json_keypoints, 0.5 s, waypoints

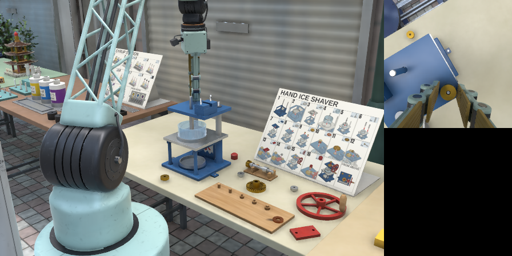R 365 -697 268, 1 0 -100, 78 -62 1, 39. Base. Camera -679 415 686, 65 -68 -35, -73 -68 -3
{"arm": {"points": [364.6, -696.8, 387.7, 342.4, -678.8, 267.5, 388.2, -715.4, 267.9]}, "base": [0.0, 0.0, 0.000]}

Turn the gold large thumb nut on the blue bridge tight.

{"arm": {"points": [363.1, -697.3, 388.3, 335.0, -701.3, 268.1, 393.0, -692.7, 268.5]}, "base": [-0.5, 0.0, 0.000]}
